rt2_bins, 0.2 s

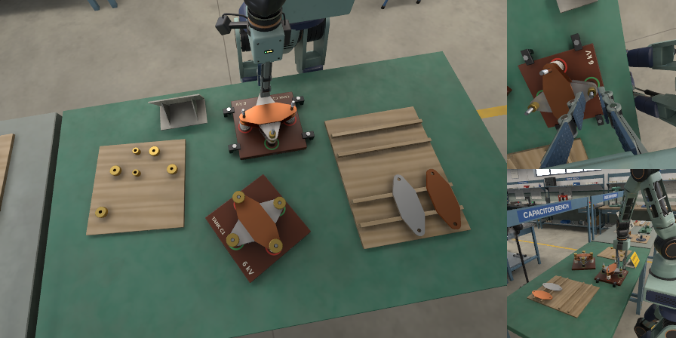R 297 -133 104, 0 0 -100, -100 1 0, 27. Base. Camera 696 -217 602, -33 3 -94, 17 98 -3

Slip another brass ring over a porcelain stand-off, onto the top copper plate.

0 132 113 151 128 128 128 204 128 128 128
